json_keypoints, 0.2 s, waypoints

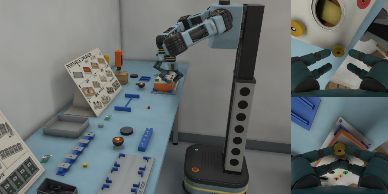R 404 -87 65, -8 11 -99, -80 -59 0, 19, tips 19 -17 108, 19 17 108, -19 6 107, -19 -6 107. L 324 134 68, -6 13 -99, -92 -40 0, 35, tips 19 26 110, 19 -26 110, -19 -25 109, -19 25 110. Base. Camera 149 1610 597, 20 -90 -39, -98 -22 -1
{"right": {"points": [413.9, -100.5, 183.6, 419.7, -75.8, 64.8, 388.7, -98.7, 64.7], "thumb": [18.7, -17.3, 108.3], "index": [18.6, 17.5, 108.5], "middle": [-18.6, 5.7, 107.2], "ring": [-18.6, -5.6, 107.1]}, "left": {"points": [331.1, 118.8, 186.8, 298.9, 123.0, 68.1, 349.2, 145.2, 68.0], "thumb": [18.6, 25.7, 110.1], "index": [18.6, -25.5, 109.8], "middle": [-18.6, -25.1, 109.4], "ring": [-18.6, 25.1, 109.7]}, "base": [0.0, 0.0, 0.000]}

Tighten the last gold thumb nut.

{"right": {"points": [414.0, -100.4, 184.0, 413.9, -80.1, 65.1, 394.9, -94.1, 65.1], "thumb": [18.7, -9.9, 103.9], "index": [18.6, 6.5, 101.3], "middle": [-18.6, -1.7, 101.2], "ring": [-18.6, 2.6, 100.7]}, "left": {"points": [329.4, 117.1, 186.3, 301.1, 101.3, 67.6, 327.7, 148.8, 67.4], "thumb": [18.5, 25.5, 110.1], "index": [18.6, -26.3, 110.2], "middle": [-18.6, -24.8, 109.0], "ring": [-18.6, 24.8, 109.3]}, "base": [0.0, -0.1, 0.000]}
